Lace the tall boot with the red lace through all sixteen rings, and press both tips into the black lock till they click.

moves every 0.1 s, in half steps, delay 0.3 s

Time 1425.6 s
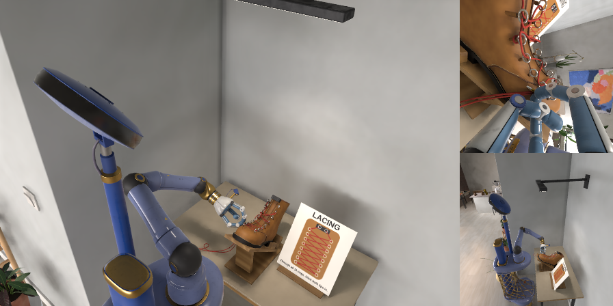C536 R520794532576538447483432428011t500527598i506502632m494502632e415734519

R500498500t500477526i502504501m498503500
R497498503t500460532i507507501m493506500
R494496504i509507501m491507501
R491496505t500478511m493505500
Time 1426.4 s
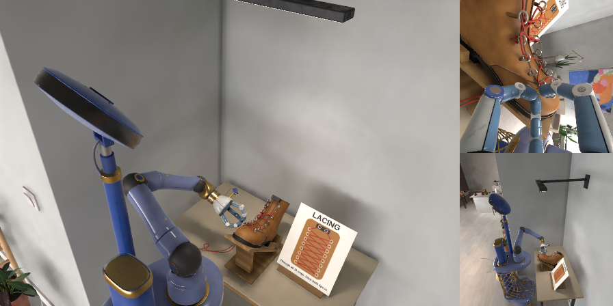C536 R518793533576538447484432428014t500488631i514508633m485508632e415734519

hold
hold
Rt500504504
Rt500505502
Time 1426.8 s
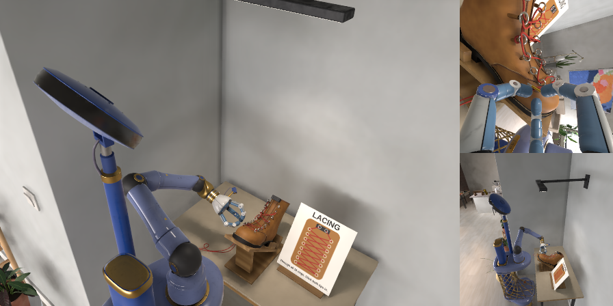C536 R518793533576538447483432428016t500484632i514508632m486508633e415734519

Rt500510495
Rt500510495
Rt500510495
Rt500509494
Rt500509494
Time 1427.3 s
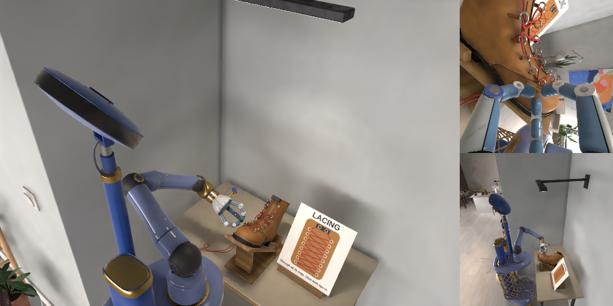C536 R518793533576538447483432428010t500493630i514508632m486508633e415734519

Rt500509493
Rt500509493
Rt500508493
Rt500508492
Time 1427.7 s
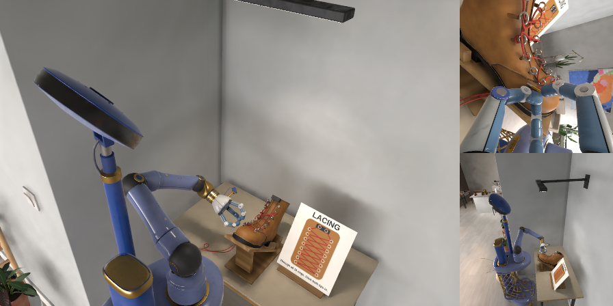C536 R518793533576538447483432428009t500504624i514508632m486508633e415734519

Rt500508492
Rt500507492
R505502498t500507492
R510504493t500506492
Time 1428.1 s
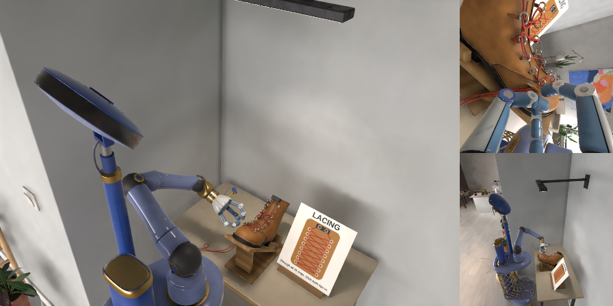C536 R518793533576538447483432428015t500515615i514508632m486508633e415734519

R510504492t500506492
R510504493t500506492
Rt500505494
Rt500503496
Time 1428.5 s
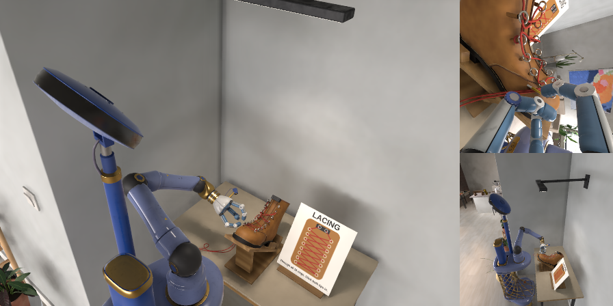C536 R519794532576538447483432428021t500523605i514508632m486508633e415734519

Rt500501499
Rt500501501
hold
R501500498
R503500497t500499499
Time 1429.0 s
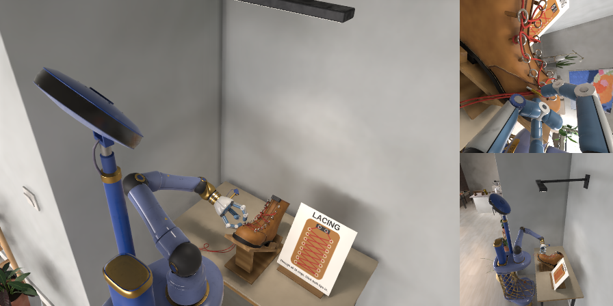C536 R520794532576538447483432428024t500527599i514508632m486508633e415734520

Rt500499499
R503502497
R500500500t500500498
hold
Rt500500499
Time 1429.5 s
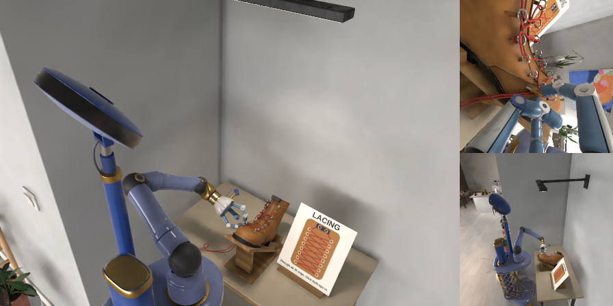C536 R520794531576538447483432428023t500527599i514508632m487508632e415734520

Rt500500501
Rt500500502
hold
R503500499501504503500
R503500499502510510500t500500498
R503502499504514515500t500499498
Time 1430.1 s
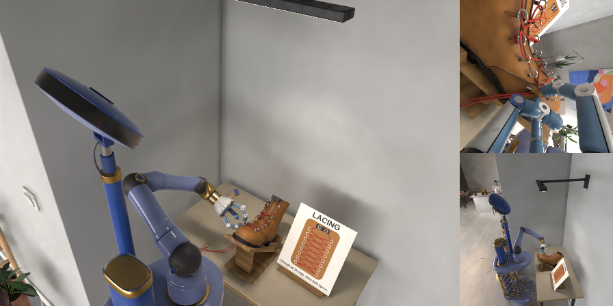C536 R520794532576538447483432428023t500527599i514508632m486508632e415734520

R503502497503516517500
R503500497503516517500
R503500497503516517500
R503500499502514514500t500501500
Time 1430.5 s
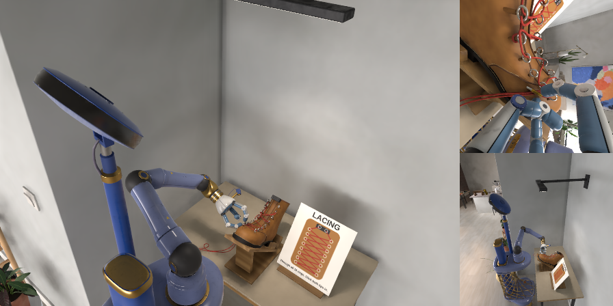C536 R520794531569544442483432428023t500527598i514508632m487508632e422730522

Rt500501501
R500500500501502503500
Rt500501502
hold
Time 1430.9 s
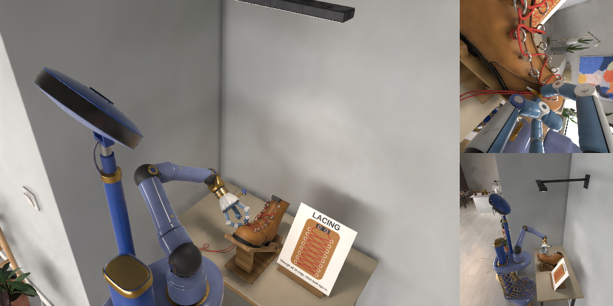C536 R520795531557552436483432429023t500527598i514508632m487508632e428727524

Rt500499499
R501502498t500499499
R502502496
Rt500500499
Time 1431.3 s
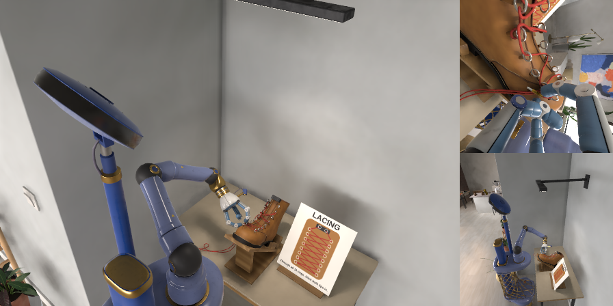C536 R520795531556553436483432429024t500528599i514508632m486508633e428726524

hold
R503500499t500501500
Rt500500501
Rt500500502
Rt500500502
hold
R500500500t500500498
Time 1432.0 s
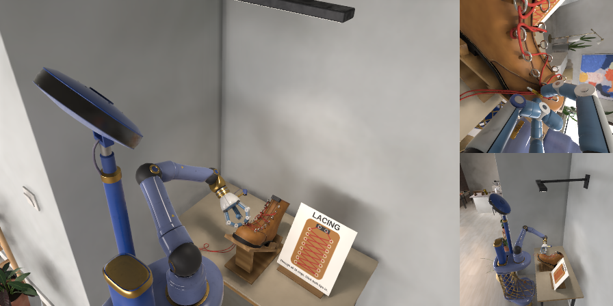C536 R520795531556553436483432429023t500527598i514508632m487508632e428726524

Rt500499499
Rt500499498
hold
Rt500500499i497498501m503498501
hold
Rt500501501i497498501m503498501
Ri496497499m503498501
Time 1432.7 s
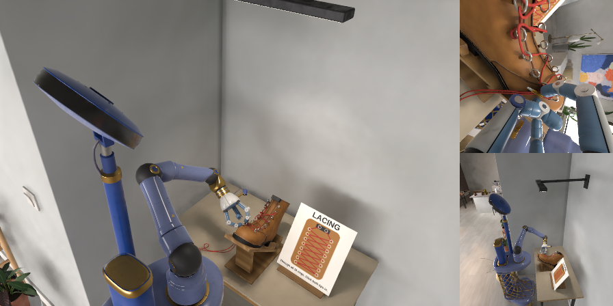C536 R520795531556553436483432429022t500527598i514508633m487508632e428726524

Rt500501502i495497498m503497500
Ri495497498m503497500
Rt500499499i495497498m504497500
Rt500499499i495498498m504498499
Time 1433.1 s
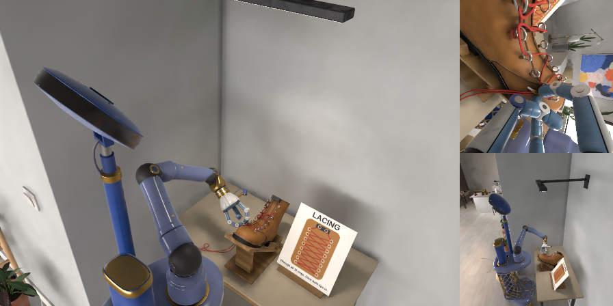C536 R520795531557553436483432429015t500528599i509505633m492504633e428726524

Ri494498497
Rt500500499m503499499
hold
hold
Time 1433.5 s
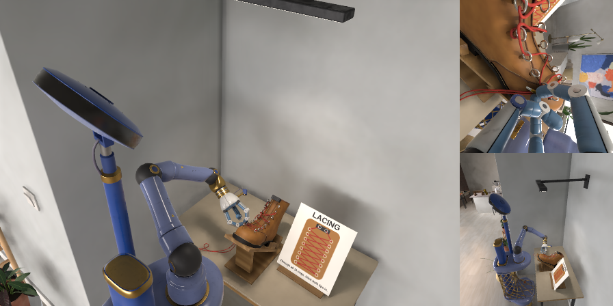C536 R520795531557553436483432429013t500527598i508504633m493503633e428726524

Rt500500501
R500498500
R499496502
R497496503
R494494504
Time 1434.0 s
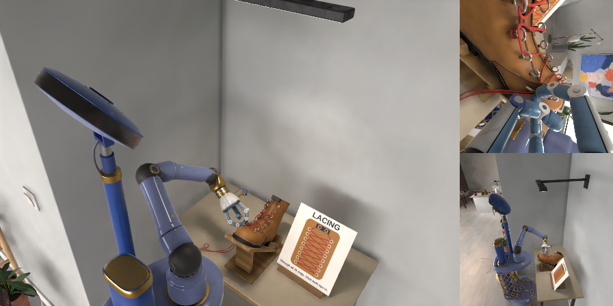C536 R520795531557553436483432429013t500527599i508503633m492502634e428726524

R492490503
R492490503
R495492502
hold
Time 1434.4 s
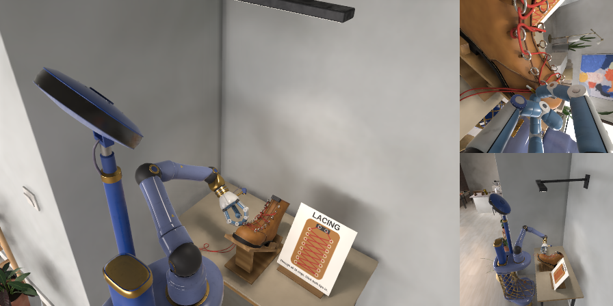C536 R519793532557553437483432429013t500527599i508503633m492502634e428726524

hold
hold
R493490501502490510500
R483480503505480522500
R473468506510472535500
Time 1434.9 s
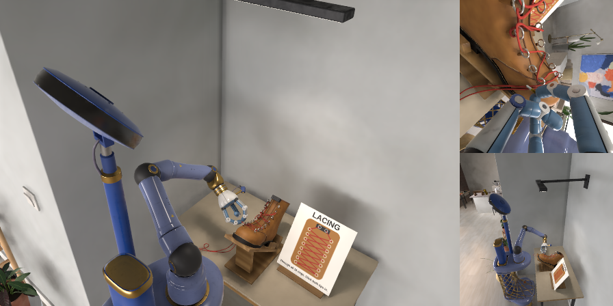C536 R518792532557553437483432429013t500527599i508503633m492502634e427725523

R470460508512464542500
R467456509512460547500
R465452509513460550500
R464444508514462548500
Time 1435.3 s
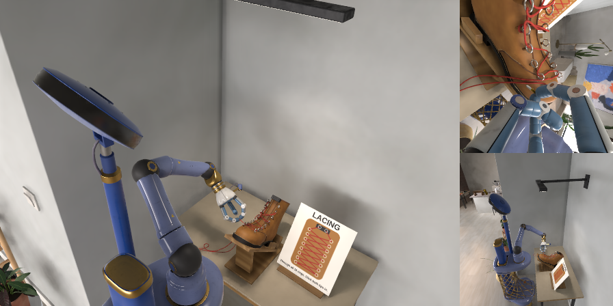C536 R514788533555566449508435424013t500527599i508503633m492502634e430708510

R462436507514464548500
R462432507514464548500
R464432508514466546500
R462426511517474536500
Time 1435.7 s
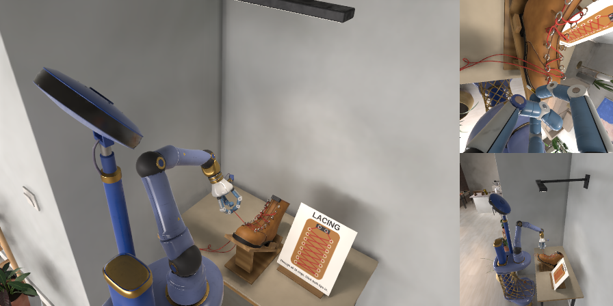C536 R506777536540587471551453427013t500527599i508503633m492502634e445687487

R458422516520486524500
R455418522519494515500
R456416524520498509500
R455416528521500507500
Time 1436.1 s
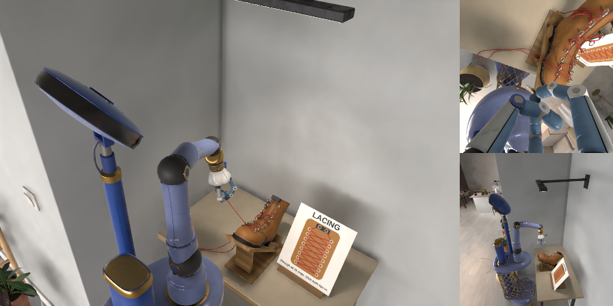C536 R497762539517598490576480438013t500527599i508503633m492502634e471680467

R455416528522500510500
R455416526522500510500
R455414526521500507500
R456414524521500507500e507502494
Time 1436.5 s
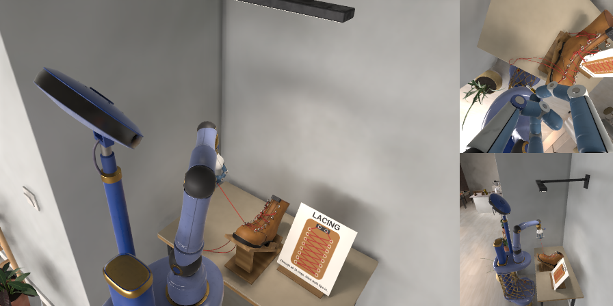C536 R488744544510599506578496438013t500527599i508503633m492502634e483681459

R456414524523502508500e511502494
R459414519527508512500
R461410513531512514500
R463410510533514515500
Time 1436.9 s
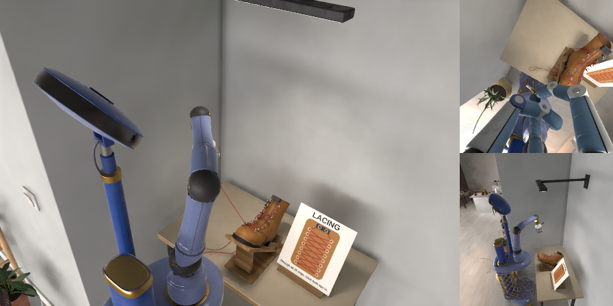C536 R478724550503597524578513439013t500527599i508503633m492502634e485681457

R463410510533514515500e515506481
R463410510534514517500
R464410508534514517500
R462412507535514516500
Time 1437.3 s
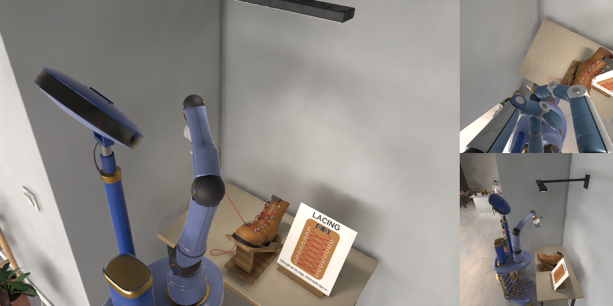C536 R471707553498590544571532438013t500527599i508503633m492502634e488682452

R462412507533514515500e497502488
R463412505533512515500e498502490
R462412501533508515500e490500484
R461410494533500515500e486498478
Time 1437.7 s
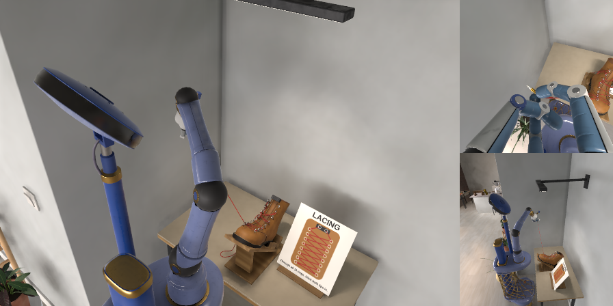C536 R462685555494574567559557443013t500527599i508503633m492502634e488682449

R461412489532494512500e485500476
R462414487532490512500e490502478
R463414485532490512500e489502480
R462412483533490510500
